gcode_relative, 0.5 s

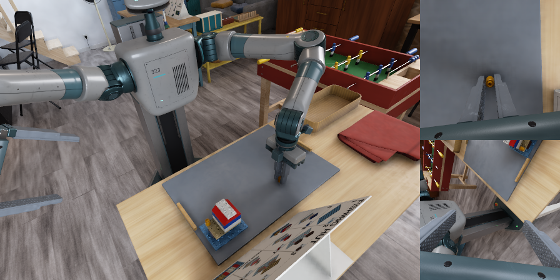R 510 -444 386, -33 66 -67, 23 -63 -74, 128. L 630 133 28, 0 0 -100, 100 -1 0, 17. Camera 989 -353 732, -66 38 -65, 57 82 -10

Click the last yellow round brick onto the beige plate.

T2 G91 G1 X0.4 Y-3.4 Z37.4 A0.0 B0.0 C0.0 S0.4
